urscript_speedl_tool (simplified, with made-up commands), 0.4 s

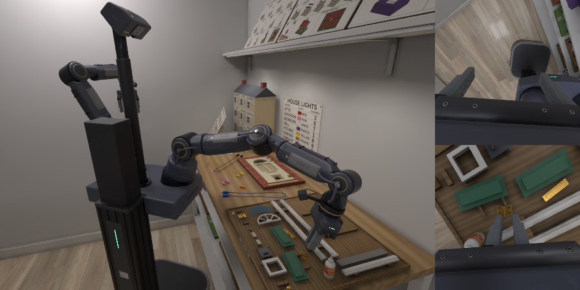R 273 529 591, -30 95 5, 15 0 99, 16. L -532 240 1396, 0 100 0, 94 0 -34, 110. Base. Camera 1471, -1 32 95, 100 3 0

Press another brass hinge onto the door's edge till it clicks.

right: speedl(in_tool([0.004, -0.017, 0.001, -0.02, 0.00, 0.08]), a=5)
right: rq_move(217)
left: speedl(in_tool([0.000, -0.001, 0.000, 0.00, 0.00, 0.00]), a=5)
left: rq_move(0)
set_base([0.000, 0.000, 0.000])
